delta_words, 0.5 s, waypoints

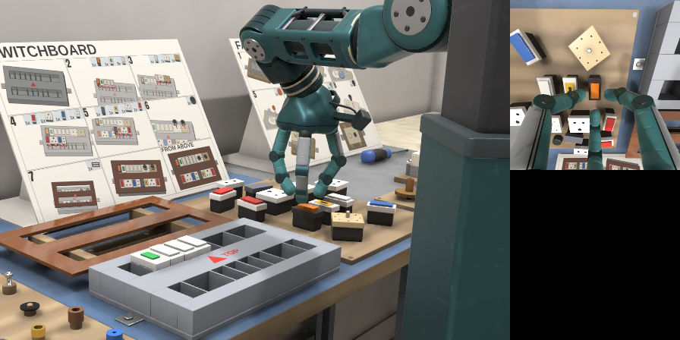R 87 279 1046, 0 100 0, -93 0 -36, 33, tips 0 -25 152, 22 12 153, -21 12 152. Base. Camera 340, 1 23 97, 100 -4 0

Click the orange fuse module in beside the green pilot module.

R right 1 down 21 away 1 tipaway 0 close 4t500503500i497498500m502499500 B500500500
